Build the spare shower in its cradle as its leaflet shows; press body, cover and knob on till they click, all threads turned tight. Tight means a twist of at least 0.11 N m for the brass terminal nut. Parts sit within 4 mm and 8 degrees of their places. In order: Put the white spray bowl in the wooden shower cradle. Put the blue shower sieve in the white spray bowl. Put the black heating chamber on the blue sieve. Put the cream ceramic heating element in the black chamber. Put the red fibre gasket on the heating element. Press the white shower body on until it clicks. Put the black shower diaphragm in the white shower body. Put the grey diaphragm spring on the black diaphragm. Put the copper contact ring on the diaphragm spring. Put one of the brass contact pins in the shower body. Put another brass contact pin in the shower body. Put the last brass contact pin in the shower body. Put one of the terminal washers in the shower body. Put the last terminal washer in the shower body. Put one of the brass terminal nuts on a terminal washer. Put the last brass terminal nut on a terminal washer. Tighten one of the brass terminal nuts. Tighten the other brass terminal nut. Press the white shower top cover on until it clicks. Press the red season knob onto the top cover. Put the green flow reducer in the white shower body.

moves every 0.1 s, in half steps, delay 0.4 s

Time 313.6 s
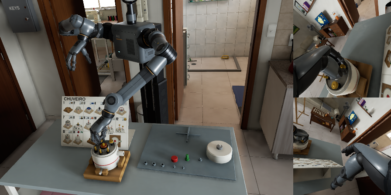C528 R398605554500600501435500424096t517487622i529606623m506607625r482607621e356569641 L427680477500600500577500564010t517467623i525441624m506441624r487460559e516590528

hold
L500502500500510500500
L500502500500520500500
L502502501500524500500
L502502501500524500500
L502502501501524498500
L501502503501524498500t501480493r500499499
L502502501500524500500t500480493
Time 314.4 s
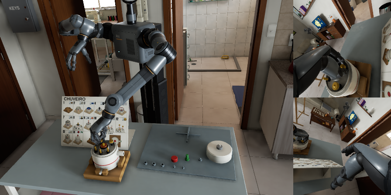C528 R398605554500600501435500424096t517487622i529606623m506607625r482607621e356569641 L427680476500600500582500557010t517467623i525441624m506442624r487458557e516588528

L500502500500526500500
L500502500500526500500t500478492i499512496m500511495
L500500500500526500500t500479492i499511496
L500500500501526498500t500476490i499512495m500512494
L499500502500524500500t500474489i499514495m500513494
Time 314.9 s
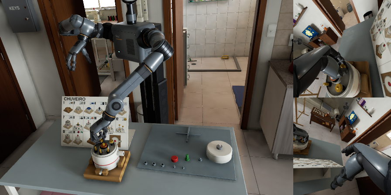C528 R398605554500600501435500424096t517487622i529606623m506607625r482607621e356569641 L427680476500600500593500537009t519467623i525441624m506442624r486457556e512585528

L499500502500518500500t500473488i499514494m500514493
L499500502500512500500
L499500502500510500500
L500500500500508500500
L500500500500508500500
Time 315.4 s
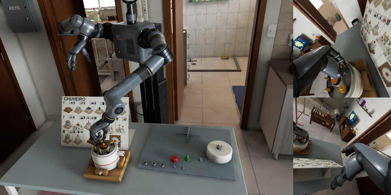C528 R398605554500600501435500424096t517487622i529606623m506607625r482607621e356569641 L427680476500600500599500515008t519466623i525441624m506442624r486457556e512590528

L500500500500510500500
L500500500500516500500t498473489
L500500500500520500500
L499500502500514500500
hold
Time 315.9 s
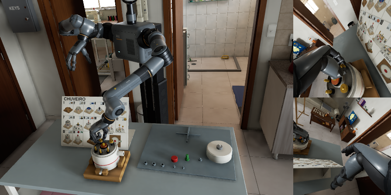C528 R398605554500600501435500424096t517487622i529606623m506607625r482607621e356569641 L427680476500600500600500507008t520466623i525441624m506442624r486457556e512593528

hold
hold
L500500500500500500500t497473488m500512494
hold
hold
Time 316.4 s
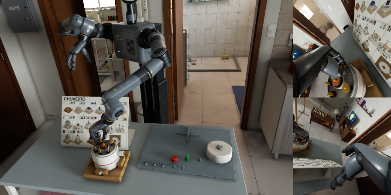C528 R398605554500600501435500424096t517487622i529606623m506607625r482607621e356569641 L427680477499600499600501497007t519466623i525441624m506444623r486457556e510595528

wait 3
L498498499t497479492i499511496m500509496
Lt499493498i500504499m500503499
Lt500501500i500499500m500499500
Lt500501500i500499500
L500500500t500501500i500499500m500497500
Lt500502499i500498499m500497500
Lt499505500i501494500m500493501r500501502
Lt498506500i501493500m500493501r500501505
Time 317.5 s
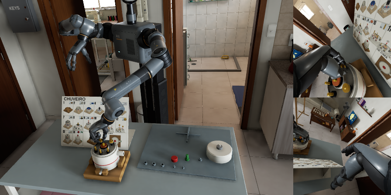C528 R398605554500600501435500424096t517487622i529606623m506607625r482607621e356569641 L427680477499600499600501497009t519467624i525440624m506444623r486457556e510595528

Lt498503500i500496501r500501505
Lm500497500r500501505
Lr500501505
Lm500499500r500501505
hold
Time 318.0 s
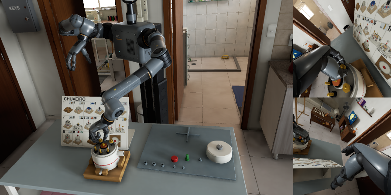C528 R398605554500600501435500424096t517487622i529606623m506607625r482607621e356569641 L427680476499600499600501497021t519472623i525434624m506437624r487458558e510595528

hold
hold
L500480500
L500458500
L502434501
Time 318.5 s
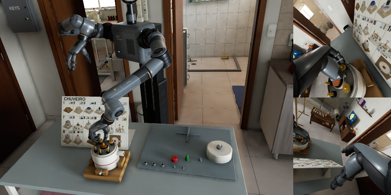C528 R398605554500600501435500424096t517487622i529606623m506607625r482607621e356569641 L427680476499600499600501497023t517473623i525433625m506434624r487460566e510595528

L501422503
L502416501e516458502
L502420501e516460504
L500436500e511468505
L500456500
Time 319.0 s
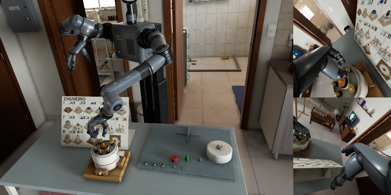C528 R398605554500600501435500424096t517487622i529606623m506607625r482607621e356569641 L427669476499600499600501497023t517473623i525433625m506434624r487460566e513591528

L500476500
hold
hold
hold
hold
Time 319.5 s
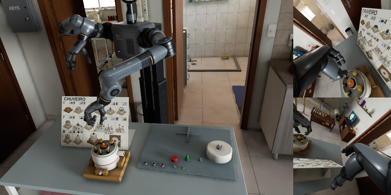C528 R398605554500600501435500424096t517487622i529606623m506607625r482607621e356569641 L427653477499600499600501497023t517473623i525433625m506434624r487460566e517582529

hold
hold
L499502502
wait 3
B500500504
B500500516
B500500533
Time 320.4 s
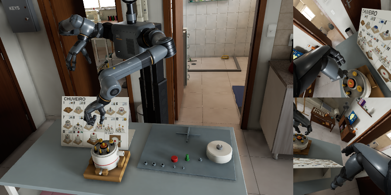C528 R398605554500600501435500424096t517487622i529606623m506607625r482607621e356569641 L427653477499600500600501497023t517473623i525433625m506434624r487460566e517582529

R505500498 L505500498 B500500550
L510500496 B500500561
B500500568
B500500568
B500500565
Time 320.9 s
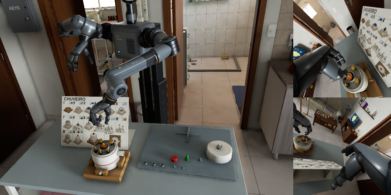C528 R403605550500600500439500420096t517487622i529606623m506607625r482607621e356569636 L437652474500600499600500503023t517473623i525433625m506434624r487460566e522582531

R497498503 L497498503 B499500558
B499500546
B500500531
R497500501 L496500500 B500500514
R494502500 L492500499
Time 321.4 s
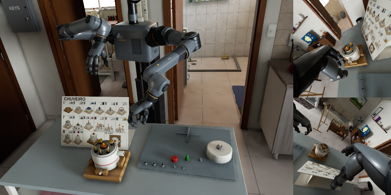C528 R432605534500600501461500408096t517487622i529606623m506607625r482607621e364569607 L484653470499600499596501527023t517473623i525433625m506434624r487460566e550582545

hold
hold
hold
R504498502
hold
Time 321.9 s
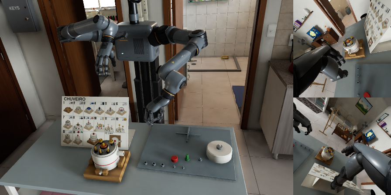C528 R441605531499600501468500405096t517487622i529606623m506607625r482607621e369569596 L498653471499600499594501535023t517473623i525433625m506434624r487460566e561582554

hold
hold
hold
hold
R502508501e500508500 L502508501e500508500
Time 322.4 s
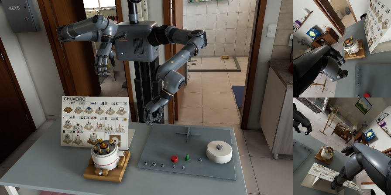C528 R441605532500600500468500405096t517487622i529606623m506607625r482607621e369569596 L497653471499600499594501535023t517473623i525433625m506434624r487460566e560582553

R502522501e500522500 L502522501e500522500
R500538500e500538500 L500538500e500538500
R498548499e500546500 L498548499e500546500
R498550499e500546500 L498550499e498548499
R500546500e500544500 L500546500e500546500
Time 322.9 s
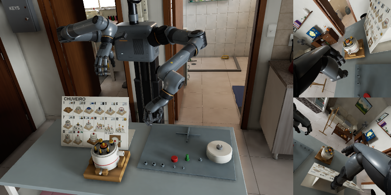C528 R441606532500600500468500405096t517487622i529606623m506607625r482607621e369569596 L497654471500600499594501535023t517473623i525433625m506434624r487460566e560582553

R502534501e500540500 L500534500e502540501
R501516503e500524500 L499516502
R499502502
hold
hold
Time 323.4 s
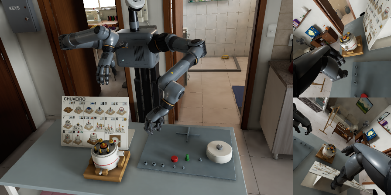C528 R441619532500600501468500405096t517487622i529606623m506607625r482607621e369581596 L497667471500600499594501535023t517473623i525433625m506434624r487460566e560594553

hold
L522504500500496500500t499502500i500498500m500497500
L544508503500492500500t499508500i501492500m500492500
L567512506500486500500t500510500i501490500m500490500
L582514506500482500500
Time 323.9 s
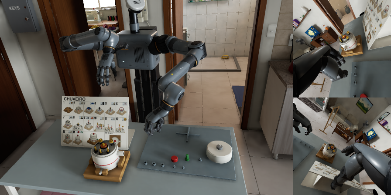C528 R441619532500600500468500405096t517487622i529606623m506607625r482607621e369584596 L497667471500600499594501535023t517473623i525433625m506434624r487460566e560597553

L596516507500480500500
L601518507500480500500e534486533
L603520508503478499500
L601518507503478499500
L600520509500478500500
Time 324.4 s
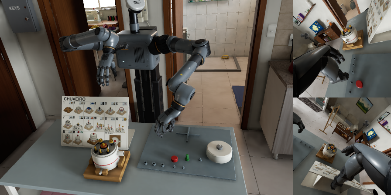C528 R441619532500600500468500405096t517487622i529606623m506607625r482607621e369584596 L513670472500600499589501545043t517482623i526423625m506424624r487460566e567596558

L603518508500478500500
L605520509500478500500
L601518507500480500500
L604518506501480498500
L601520507501478498500
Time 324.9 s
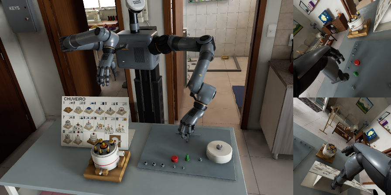C528 R441620532500600500468500405096t517487622i529606623m506607625r482607621e369584596 L541676474500600500578500563044t517483623i526423625m506423624r487460567e575594567

L595524507501478498500e503504503
L584528506500480500500
L558536502500488500500
L532548502
L511542500
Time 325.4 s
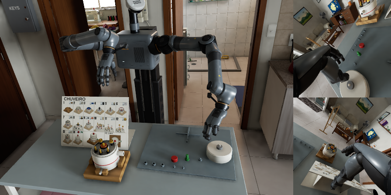C528 R441620532500600500468500405096t517487622i529606623m506607625r482607621e369584596 L569681476501600500564500577044t517483623i526423625m506423624r487460566e579595572

L502528501
L499514502
L499508502
L500504500500498500500
hold
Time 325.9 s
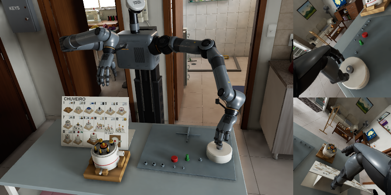C528 R441620532500600500468500405096t517487622i529606623m506607625r482607621e369584596 L580691476501600500558499581044t517483623i526423625m506423624r487460566e578601570

hold
hold
hold
L495508502
L490520504
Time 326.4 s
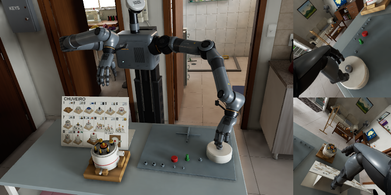C528 R441619532500600500468500405096t517487622i529606623m506607625r482607621e369584596 L580693476501600500557499582044t517483623i526423625m506423624r487460567e578602569

L492526503
L497526501
L500524500
L499522502
L499512502
hold
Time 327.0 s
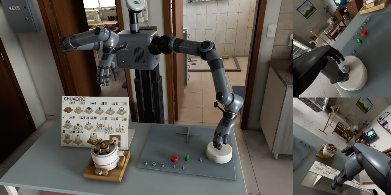C528 R441619532500600500468500405096t517487622i529606623m506607625r482607621e369584596 L579696477501600500557499582044t517483623i526423625m506423624r487460566e578604569

L500500500
Lt500497500i500503500m500502500
Lt500495500i500505500m500504500
Lm500504500
Lt500496500i500505500m500504500
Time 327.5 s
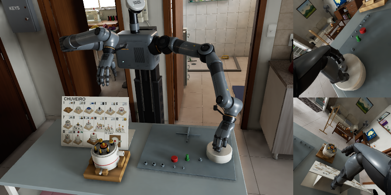C528 R441619532500600500468500405096t517487622i529606623m506607625r482607621e369584596 L579700477501600500557499582044t517483623i526423625m506423624r487460567e577606568

Li500505500m500504500
Lt500497500i500505500m500504500
Lt500497501i499505500m500504501
Li499506500m500504501
Lt500496500i499506500m500505500
Lt500494500i500501500m500506500
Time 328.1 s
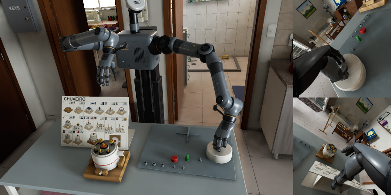C528 R441619532500600500468500405096t517487622i529606623m506607625r482607621e369584596 L578700477501600500557499582033t517478623i526429625m506429624r487460566e577607568

Lt500497499i500502499m500501499
Lt501486496i499508497m500506497r500500499
Lt502475492i499514496m500511495r500500497
Lt503472490i499515495m500513494
Lt503472490i499515495m500513494r500500497
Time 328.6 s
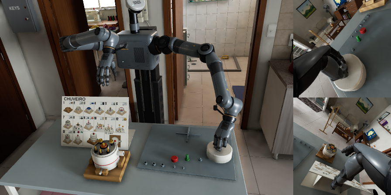C528 R441619532500600500468500405096t517487622i529606623m506607625r482607621e369584596 L579700477501600500557499582024t517475624i525434625m506434625r487460566e577606568

Lt503472490i499516495m500514494r500500497
Lt503471490r500500497
Lt503471489r500500497
Lr500500497
Lt504469488i499516494m500515494
Li499517494r500499498
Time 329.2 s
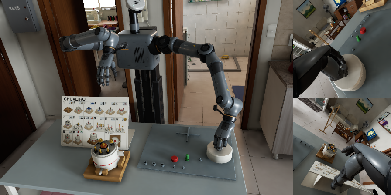C528 R441619532500600500468500405096t517487622i529606623m506607625r482607621e369584596 L579700477501600500557499582021t517473623i525436625m506435624r487459562e577607568

L500488500
L498470499
L486450498498502499500r500499499
L460440498498504499500
L434444499500508500500e503454508
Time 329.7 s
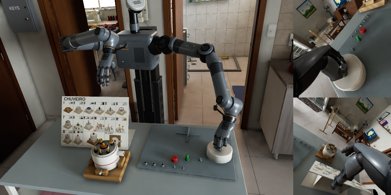C528 R441619532500600500468500405096t517487622i529606623m506607625r482607621e369584596 L579700477501600500557499582021t517473623i525436625m506435624r487459558e577607568

L411458496502510501500
L400468491500510500500
L397472492500510500500
L397472492500510500500
L396470494500512500500
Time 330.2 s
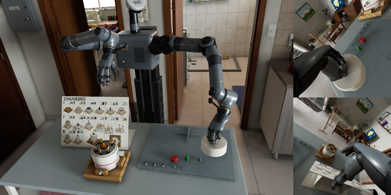C528 R441619532500600500468500405096t517487622i529606623m506607625r482607621e369584596 L568687476501600500561500579021t517473623i525436625m506435624r486458557e579597571

L396470494500512500500
L397472492500510500500e479492476
L397472492499510502500e477494473
L396472494499510502500e475496472
L398472495500510500500
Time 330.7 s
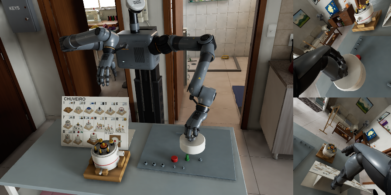C528 R441619532500600500468500405096t517487622i529606623m506607625r482607621e369584596 L540680474501600500568499573021t517473623i525436625m506435624r486458557e577593569

L399470493500512500500
L397470492500512500500
L397472492500510500500
L397472492497510501500e454496464
L399472493497510501500
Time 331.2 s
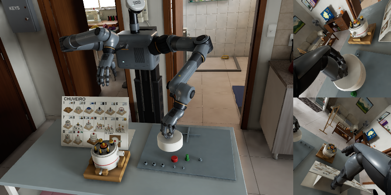C528 R441619532500600501468500405096t517487622i529606623m506607625r482607621e369584596 L512672472501600500575499566021t517473623i525436625m506435624r486458557e570592562

L396470494500510500500
L398472495500510500500
L396470494499512502500
L399472493500512500500e429500468
L397470492498510499500e422498470
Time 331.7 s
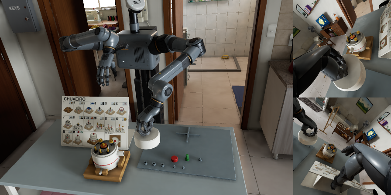C528 R441619532500600500468500405096t517487622i529606623m506607625r482607621e369584596 L484665471500600500581500558021t517473623i525436625m506435624r486458557e558592552

L397472492497510501500e421500476
L399472493499510502500
L401472494500510500500
L414492495500510500500
L433516494
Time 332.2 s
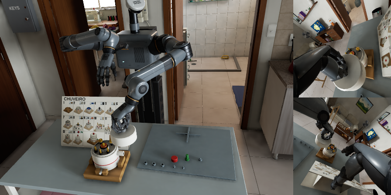C528 R441620532499600500468500405096t517487622i529606623m506607625r482607621e369584596 L455658469501600500587500550021t517473623i525436625m506435624r486458557e540593544

L460540497497504501500
L483552499497502501500
L498550499
L503536499
L502522501t505469488e496506498
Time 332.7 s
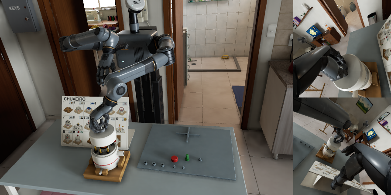C528 R440620532500600500468500405096t517487622i529606623m506607625r482607621e369584596 L433656467500600500591500542021t517473623i525436625m506435624r486458557e517597541

L499512502e496500498
L499504502
L500500500
hold
hold
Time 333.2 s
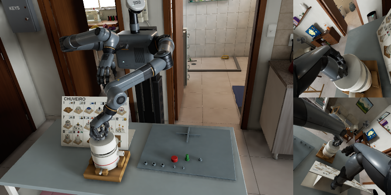C528 R441620532500600501468500405096t517487622i529606623m506607625r482607621e369584596 L432667467500600499591500542021t517473623i525436625m506435624r486458557e513602541

hold
hold
L499502502
L502506501503500499500
L502510501
L500510500
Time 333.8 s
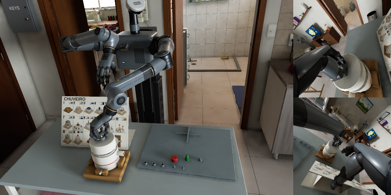C528 R441619532500600500468500405096t517487622i529606623m506607625r482607621e369585596 L432667467500600499591501542021t517473623i525436625m506435624r486458557e513603541

L500510500
L502510501
L502510501
L500508500
hold
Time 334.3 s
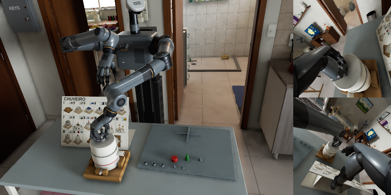C528 R441620532500600500468500405096t517487622i529606623m506607625r482607621e369585596 L432669467500600501591500542021t517473623i525436625m506435624r486458557e512604541

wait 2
L499506502
L500512500
L500516500
L500522500
L500526500
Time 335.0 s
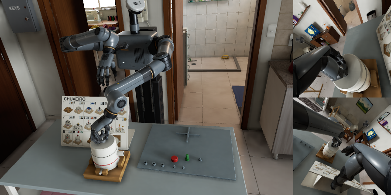C528 R441619532500600500468500405096t517487622i529606623m506607625r482607621e369585596 L432671467500600500591500542021t517473623i525436625m506435624r486458557e512605541

L500530500
L500532500t503469488
L500534500
L500534500
hold
